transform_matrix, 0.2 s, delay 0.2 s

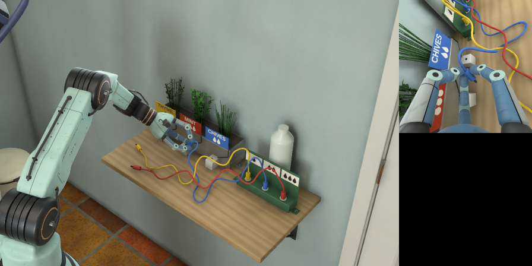R 574 279 95, 62 -56 -55, -60 11 -80, 10, tips 0 -12 146, 14 10 147, -11 2 144. Base. Camera -115 -1028 1290, 38 69 -62, 87 -49 0
matrix: -0.506 -0.596 0.624 0.574 -0.822 0.114 -0.558 0.279 0.261 -0.795 -0.547 0.095; gripper: 0.010; thumb: 0.000 -0.012 0.146; index: 0.014 0.010 0.147; middle: -0.011 0.002 0.144
base: 0.000 0.000 0.000

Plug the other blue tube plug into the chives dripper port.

matrix: -0.343 -0.334 0.878 0.592 -0.878 -0.219 -0.426 0.255 0.335 -0.917 -0.218 0.097; gripper: 0.000; thumb: 0.000 -0.003 0.141; index: -0.001 -0.001 0.139; middle: 0.000 0.000 0.139
base: 0.000 0.000 -0.001
